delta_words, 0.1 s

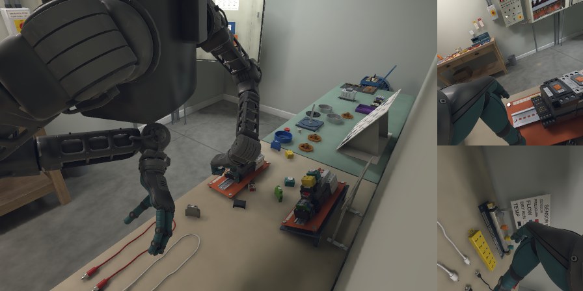R -163 473 392, -47 72 -51, 76 4 -64, 96, tips 15 -12 123, 21 106 124, 4 106 125, -13 107 122. L 35 609 789, 10 98 17, 86 0 -52, 61, tips 15 6 124, 15 -96 127, 6 -43 74, -10 -40 66. Base. Camera 687, 1 51 86, 100 -2 0

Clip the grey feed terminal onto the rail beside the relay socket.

R right 0t500500500i500500500r500500500 L left 35 up 4 near 43 tipaway 1 ccw 5 open 1t500500500i500495499m500500500r500500500 B500500500
